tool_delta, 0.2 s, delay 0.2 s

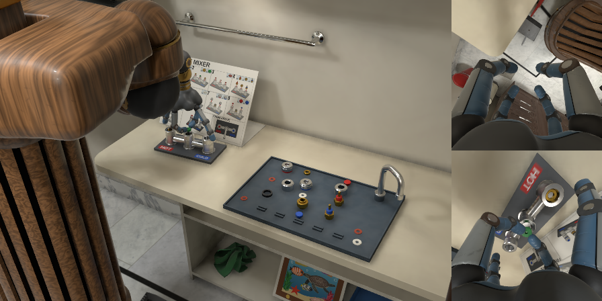R -209 975 1677, 0 100 0, 61 0 79, 15, tips 0 -17 162, 122 0 174, 0 17 162, -121 1 174. L -534 791 1472, 0 100 0, 77 0 -63, 60, tips 0 40 179, 39 0 179, 0 -40 179, -40 0 179. Base. Camera 1067, -3 54 84, 100 6 0

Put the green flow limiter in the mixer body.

R500500515500500500485t500502499i500500500m500495496r500500500 L500500500500500500499i500500500m500500500r500500500 B500500500
